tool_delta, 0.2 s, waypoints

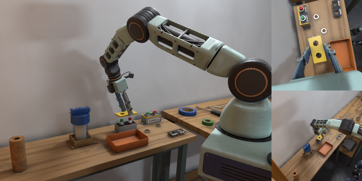R -39 378 1086, 30 93 19, 58 -2 -81, 52. Camera 505, 1 24 97, 100 -3 0

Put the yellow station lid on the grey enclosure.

R506481520499502509491
